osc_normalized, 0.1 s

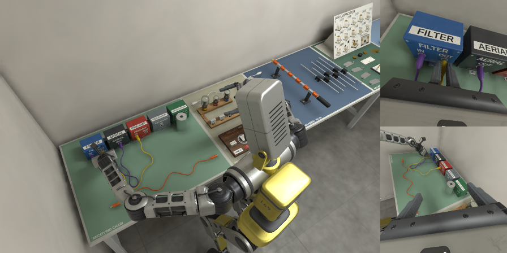R 374 -110 303, 59 66 -47, 81 -47 35, 110. L 657 442 45, 76 -12 -64, -16 -99 -1, 12. Base. Camera -153 532 1156, 47 -39 -79, -63 -78 1

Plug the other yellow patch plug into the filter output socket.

[0.000, 0.000, 0.000, 0.000, 0.000, 0.000, -1.00, 0.015, -0.006, 0.000, 0.000, 0.000, 0.000, 0.99, 0.000, 0.000, 0.000]
